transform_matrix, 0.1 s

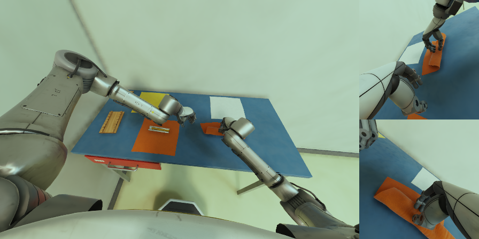R 594 -223 161, 6 -1 -100, 100 0 6, 14, tips 16 35 134, 25 65 135, 7 66 135, -11 66 131. L 587 8 211, -1 1 -100, -65 76 1, 41, tips 14 -22 134, 25 -80 136, 7 -79 136, -11 -80 132. Base. Head 6 50. Camera 131 8 796, 64 7 -77, 11 -99 0
right matrix: -0.004 0.998 0.058 0.594 1.000 0.005 -0.006 -0.223 -0.006 0.058 -0.998 0.161; gripper: 0.014; thumb: 0.016 0.035 0.134; index: 0.025 0.065 0.135; middle: 0.007 0.066 0.135; ring: -0.011 0.066 0.131
left matrix: -0.758 -0.652 -0.008 0.587 -0.652 0.758 0.010 0.008 -0.001 0.012 -1.000 0.211; gripper: 0.041; thumb: 0.014 -0.022 0.134; index: 0.025 -0.080 0.136; middle: 0.007 -0.079 0.136; ring: -0.011 -0.080 0.132
base: 0.000 0.000 0.000
head: 0.106 0.874

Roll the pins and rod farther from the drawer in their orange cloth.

right matrix: -0.005 0.998 0.055 0.596 1.000 0.005 -0.007 -0.222 -0.007 0.055 -0.998 0.158; gripper: 0.016; thumb: 0.016 0.035 0.135; index: 0.025 0.068 0.136; middle: 0.007 0.066 0.136
left matrix: -0.758 -0.652 -0.008 0.587 -0.652 0.758 0.010 0.008 0.000 0.012 -1.000 0.211; thumb: 0.014 -0.023 0.134
head: 0.107 0.874
